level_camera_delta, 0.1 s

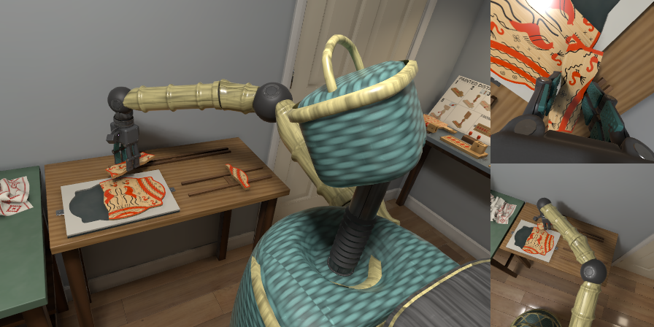R -343 666 1003, 0 100 1, -83 -1 56, 49. Base. Camera 1516, 6 53 85, 99 -12 0

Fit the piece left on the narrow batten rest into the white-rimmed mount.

R485500438499459500495 B500500500
